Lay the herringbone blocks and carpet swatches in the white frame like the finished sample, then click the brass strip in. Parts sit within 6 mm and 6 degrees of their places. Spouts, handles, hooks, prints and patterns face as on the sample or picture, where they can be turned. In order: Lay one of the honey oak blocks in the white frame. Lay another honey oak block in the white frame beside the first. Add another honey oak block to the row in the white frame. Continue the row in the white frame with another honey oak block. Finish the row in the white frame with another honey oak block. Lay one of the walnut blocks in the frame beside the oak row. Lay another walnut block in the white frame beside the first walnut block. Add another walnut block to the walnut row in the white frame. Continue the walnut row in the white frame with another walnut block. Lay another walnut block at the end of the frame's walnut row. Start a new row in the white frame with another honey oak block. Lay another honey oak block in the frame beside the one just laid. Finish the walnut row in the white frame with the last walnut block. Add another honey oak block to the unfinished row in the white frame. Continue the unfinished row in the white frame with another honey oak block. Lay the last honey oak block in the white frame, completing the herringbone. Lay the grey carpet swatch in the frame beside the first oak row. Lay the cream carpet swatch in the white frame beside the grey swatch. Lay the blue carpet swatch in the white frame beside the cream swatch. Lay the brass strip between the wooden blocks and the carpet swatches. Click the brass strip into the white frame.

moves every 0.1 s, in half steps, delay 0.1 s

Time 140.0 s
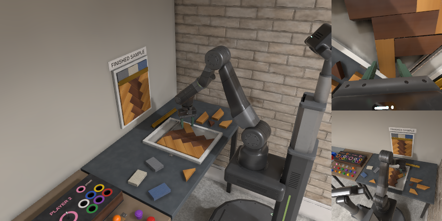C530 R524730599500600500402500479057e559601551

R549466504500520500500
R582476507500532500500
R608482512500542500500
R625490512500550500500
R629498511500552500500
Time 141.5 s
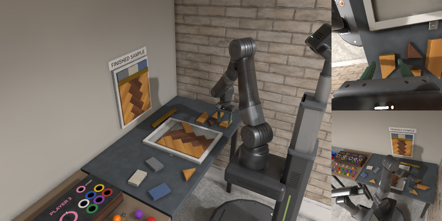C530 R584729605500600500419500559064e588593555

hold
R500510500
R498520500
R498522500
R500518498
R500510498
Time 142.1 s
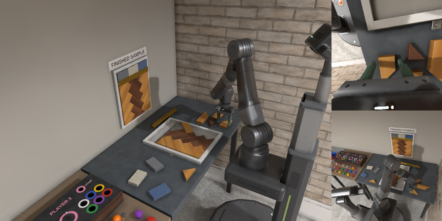C530 R584733605501600500419501559064e587594559

hold
hold
R500500498500500500481
hold
hold
hold
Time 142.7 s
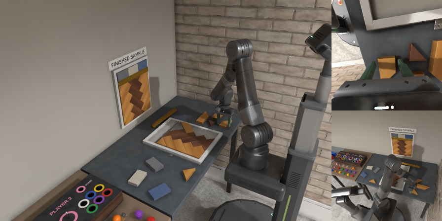C530 R584734605501600500419501559056e586595560

hold
hold
R500498500500500500495
hold
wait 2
R502476498
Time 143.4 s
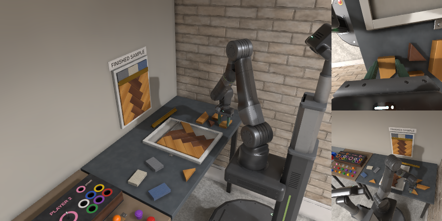C530 R584734605500600499419501559049e586595560

R497452496502498500500
R477446495502492500500
R453452492500486500500
R420464488498474500500
R393476486500464500500
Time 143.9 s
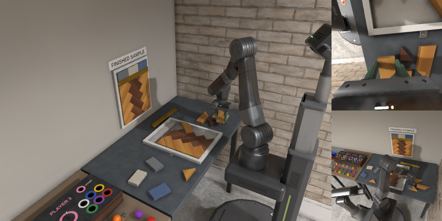C530 R577723604501600500414501552049e588591550

R381488484500462502500
R375496484500460502500
R375500484498458502500
R373502483498458502500
R375504482500458502500
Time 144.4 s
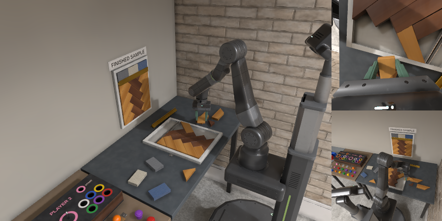C530 R543721600501600500401501516049e575593547

R377510484500460500500
R387514485500464500500
R406516488500468502500
R440514492500480502500
R471510496500490502500
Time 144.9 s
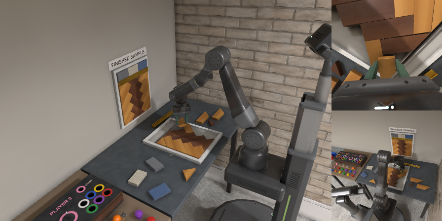C530 R513724597501600500402501482049e558600547

R490506499
R498502500
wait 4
R502500500
hold
hold
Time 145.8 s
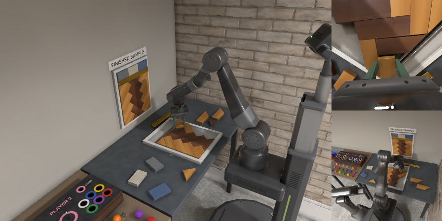C530 R511725596500600500402500479049e555602548

hold
R502502500
R502508500
R502512500
R502510500
R503506496
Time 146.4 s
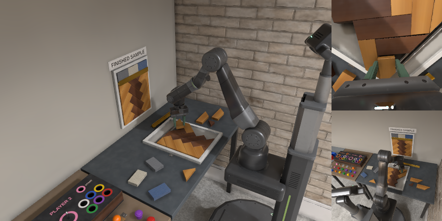C530 R511727597500600500402500479049e554602549

R507504493
R505506493
R503510496500500498500
R502512498503500490500
R500512498504500481515
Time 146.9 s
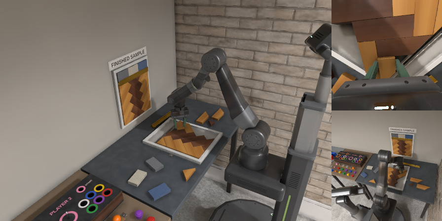C530 R511730596501600500402501479049e553603549

hold
R500500498501500496500
R504498499
hold
hold
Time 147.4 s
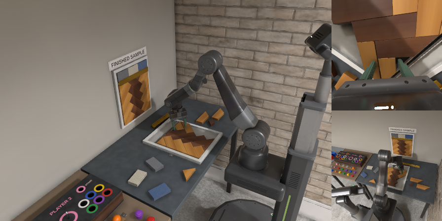C530 R511731595510599502403510479064e550605549

hold
hold
R500480498
R504462499500500500485
R523462505498500502500
R546474514499502504500
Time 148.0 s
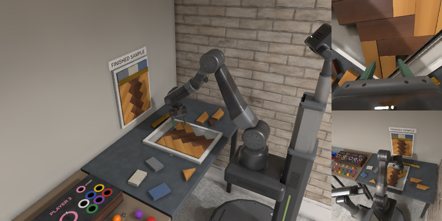C530 R512727596509600502403510479064e552604548

R576480524499504508500
R599484533499506510500
R614490537499506510500
R616498537499506508500
R616506537499506504500
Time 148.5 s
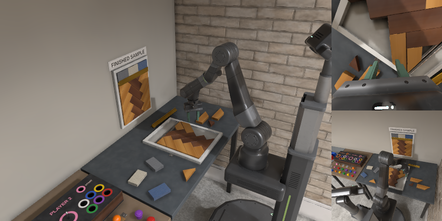C530 R537723604501600500401501484049e567596550

R616512535500506500500
R605518532500506498500
R588522527500506498500
R559522516
R529516508
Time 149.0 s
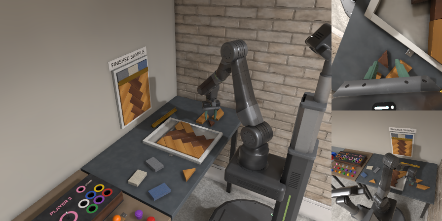C530 R565727613500600499401500490049e579596557

R510508503502500500500
R502504500
hold
hold
hold
hold
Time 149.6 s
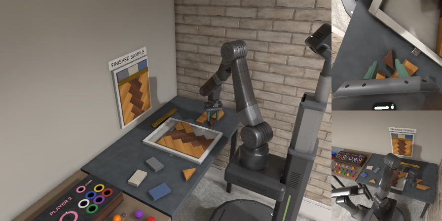C530 R567729614500600500401500489049e580596560

hold
R497498496
hold
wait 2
R500510500
R500520500
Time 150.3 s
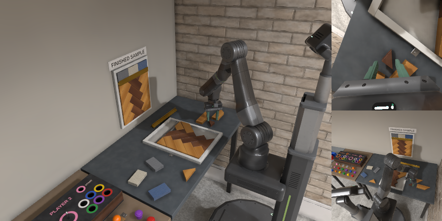C530 R566730614500600500401500489049e580596560

R500524500
R500518500
R502510498
R502502498
hold
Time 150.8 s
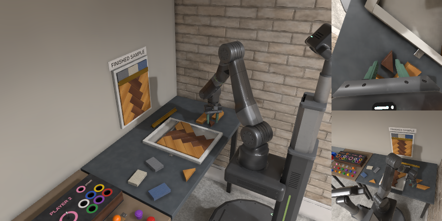C530 R567735614500600500401500490049e577599563

R500498500500500500481
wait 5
R500498498500500500495
hold
hold
R502476498
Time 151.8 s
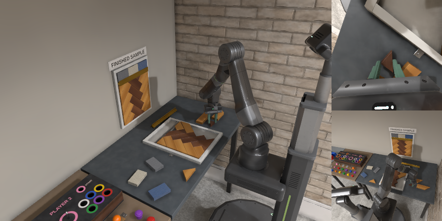C530 R566734614500600500401500490034e577599564

R497454496500502500500
R481446490500506500500
R459452483500512500500
R430464475500520500500
R407476468500528500500
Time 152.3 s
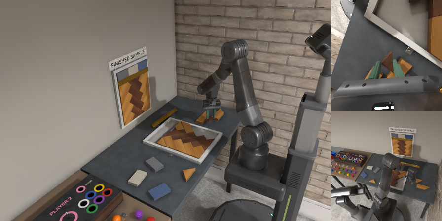C530 R562724612500600500400500495034e580595555

R394488464500532500500
R390494464500532500500
R390498462500532500500
R390502462500534502500
R390504464500534502500
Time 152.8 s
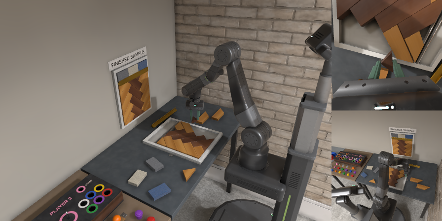C530 R533721603501600500403501524034e568596549

R392508464500532502500
R403512467500530502500
R420514472500526502500
R447514483500516502500
R475510491498508500500
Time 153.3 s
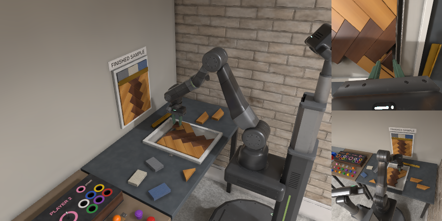C530 R505724594501600500414500551034e554602546

R492504497
R500502498
hold
R502500500
hold
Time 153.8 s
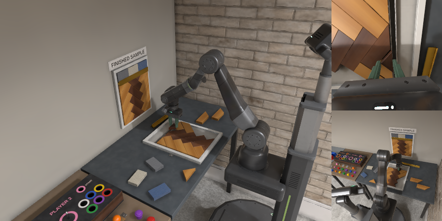C530 R501726593501600499416501554034e551604546

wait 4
R504498499
hold
hold
hold
R500504500502500502500
R498508502
R500510502
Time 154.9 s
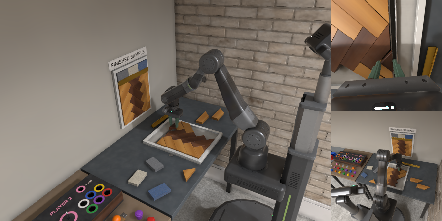C530 R502726593500600500416500554034e551604546

R502510500
R506508497
R508506497
R508508497
R504510497498500498500
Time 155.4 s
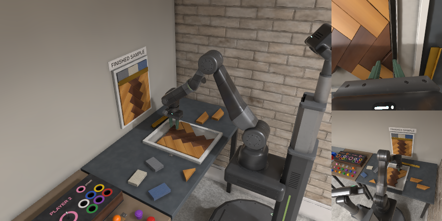C530 R502729593500600500416500554034e550605547

R500512500492500489500
R500510500487500480515
R500506500490500485500
R502500498495500495500
hold
